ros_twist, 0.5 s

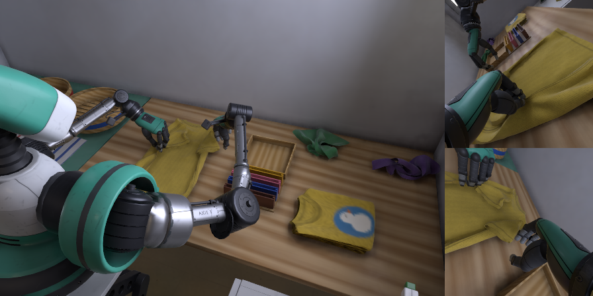R 623 -181 902, 3 2 -100, 72 69 4, 34, tips 15 22 124, 21 71 126, 4 71 125, -12 72 122, -27 74 109. L 553 39 874, 0 -14 -99, -1 99 -14, 0, tips 14 -41 124, 21 -52 126, 4 -49 125, -13 -47 121, -27 -49 109. Base. Camera -257 -536 1680, 71 29 -65, 35 -94 -3

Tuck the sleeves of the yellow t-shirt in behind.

right_twist: {linear: {x: 0.000, y: 0.000, z: 0.000}, angular: {x: 0.00, y: 0.00, z: 0.00}}
right_gripper: {position: 0.034}
right_thumb: {thumb_x: 0.000, thumb_y: 0.000, thumb_z: 0.000}
right_index: {index_x: 0.000, index_y: 0.000, index_z: 0.000}
right_middle: {middle_x: 0.000, middle_y: 0.000, middle_z: 0.000}
right_ring: {ring_x: 0.000, ring_y: 0.000, ring_z: 0.000}
right_little: {little_x: 0.000, little_y: 0.000, little_z: 0.000}
left_twist: {linear: {x: 0.006, y: -0.015, z: -0.011}, angular: {x: 0.00, y: 0.00, z: 0.00}}
left_gripper: {position: 0.000}
left_thumb: {thumb_x: 0.000, thumb_y: 0.000, thumb_z: 0.000}
left_index: {index_x: 0.000, index_y: 0.000, index_z: 0.000}
left_middle: {middle_x: 0.000, middle_y: 0.000, middle_z: 0.000}
left_ring: {ring_x: 0.000, ring_y: 0.000, ring_z: 0.000}
left_little: {little_x: 0.000, little_y: 0.000, little_z: 0.000}
cmd_vel: {linear: {x: 0.000, y: 0.000}, angular: {z: 0.000}}
